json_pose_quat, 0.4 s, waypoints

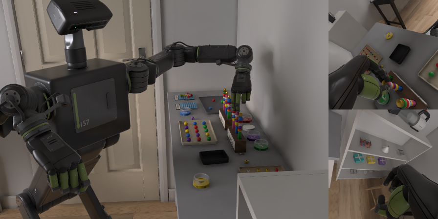R 389 -284 239, 0 1 -100, 99 16 1, 13, tips 17 27 106, 18 67 107, 7 44 74, -10 40 66, -21 39 60. L 247 574 161, 0 0 -100, -44 90 0, 5, tips 15 -36 124, 24 -52 124, 6 -59 126, -10 -42 57, -22 -41 52. Base. Camera 1013 -620 660, -66 67 -34, 72 69 -4
{"right": {"position": [0.389, -0.284, 0.239], "rotation": [0.001, -0.649, -0.761, -0.004], "gripper": 0.013, "thumb": [0.017, 0.027, 0.106], "index": [0.018, 0.067, 0.107], "middle": [0.007, 0.044, 0.074], "ring": [-0.010, 0.040, 0.066], "little": [-0.021, 0.039, 0.060]}, "left": {"position": [0.247, 0.574, 0.161], "rotation": [0.002, -0.227, 0.974, 0.001], "gripper": 0.005, "thumb": [0.015, -0.036, 0.124], "index": [0.024, -0.052, 0.124], "middle": [0.006, -0.059, 0.126], "ring": [-0.010, -0.042, 0.057], "little": [-0.022, -0.041, 0.052]}, "base": [0.000, 0.000, 0.000]}

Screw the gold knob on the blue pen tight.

{"right": {"rotation": [0.000, -0.649, -0.761, -0.005], "ring": [-0.010, 0.041, 0.065]}, "left": {"rotation": [0.001, -0.228, 0.974, 0.001], "gripper": 0.011, "thumb": [0.015, -0.033, 0.124], "index": [0.024, -0.055, 0.124], "middle": [0.006, -0.062, 0.126], "little": [-0.021, -0.041, 0.053]}}
